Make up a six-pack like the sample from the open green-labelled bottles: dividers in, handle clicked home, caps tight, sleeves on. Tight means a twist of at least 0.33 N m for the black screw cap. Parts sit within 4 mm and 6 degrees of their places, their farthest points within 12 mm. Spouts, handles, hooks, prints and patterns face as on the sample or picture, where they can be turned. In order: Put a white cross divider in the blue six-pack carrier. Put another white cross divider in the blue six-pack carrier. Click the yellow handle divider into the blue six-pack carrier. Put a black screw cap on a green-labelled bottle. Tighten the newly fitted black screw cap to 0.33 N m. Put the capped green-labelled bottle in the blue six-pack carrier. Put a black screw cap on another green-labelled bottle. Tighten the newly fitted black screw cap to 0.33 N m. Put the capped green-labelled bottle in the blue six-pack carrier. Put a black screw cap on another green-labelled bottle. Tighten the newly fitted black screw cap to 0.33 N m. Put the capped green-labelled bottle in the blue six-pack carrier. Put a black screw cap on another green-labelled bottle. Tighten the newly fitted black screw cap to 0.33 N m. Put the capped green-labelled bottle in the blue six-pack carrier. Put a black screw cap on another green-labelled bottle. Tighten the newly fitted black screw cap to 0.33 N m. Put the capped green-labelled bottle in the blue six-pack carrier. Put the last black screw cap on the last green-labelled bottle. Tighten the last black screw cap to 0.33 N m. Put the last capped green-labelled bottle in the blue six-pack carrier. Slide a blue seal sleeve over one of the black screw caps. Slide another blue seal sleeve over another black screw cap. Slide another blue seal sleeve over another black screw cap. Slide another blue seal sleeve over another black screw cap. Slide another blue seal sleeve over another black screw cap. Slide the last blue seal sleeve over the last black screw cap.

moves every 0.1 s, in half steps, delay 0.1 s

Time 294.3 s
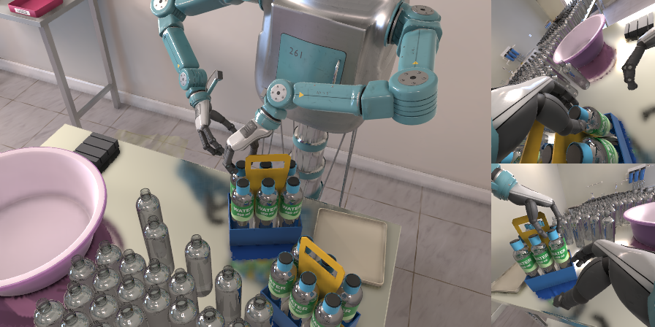C545 R492712480574558466458500409077t515501624i522593625m504592625e442659582 L502698442500600500588500547033t515478625i521430625m504430626e589630426

Lt500503500
hold
L500498500
L500490500
L500478500t500501500i500498500m500499500
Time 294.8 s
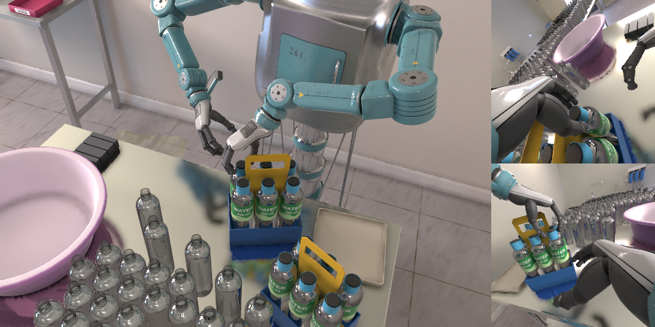C545 R492712480574558466458500409077t515501624i522593625m504592625e442659582 L502698442500600500588500547039t515481625i521427625m504426626e589630426

L500458500t500507500i500493500m500493500
L498438499t501510500i500490500m500490500
L498430499
L498432496e506454502
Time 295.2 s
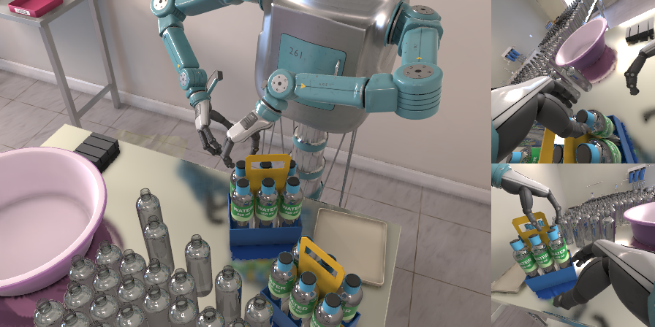C545 R492712480574558466458500409077t515501624i522593625m504592625e442659582 L502688442500600500588500547054t515488625i521418626m504418626e590624426

L498450496
L499468497i500499500
L498484499
hold
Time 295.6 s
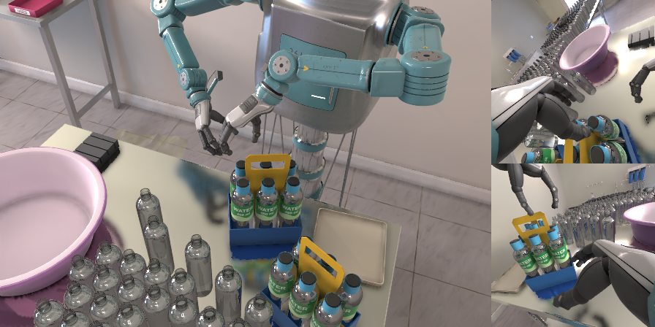C545 R492712480574558466458500409077t515501624i522593625m504592625e442659582 L502678442500600500588500547059t516491625i521416625m504416626e591618426

L500500500
hold
hold
hold
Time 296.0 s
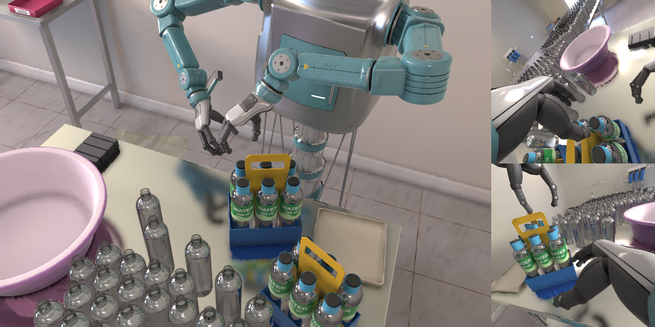C545 R492712480574558466458500409077t515501624i522593625m504592625e442659582 L502678442500600500588500547060t516491625i521416625m504416626e591618426

hold
hold
hold
hold
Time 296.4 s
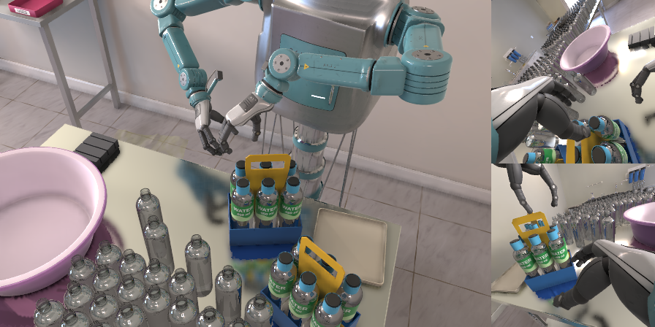C545 R492712480574558466458500409077t515501624i522593625m504592625e442659582 L502678442500600500588500547060t516491625i521416625m504416626e591618426

done
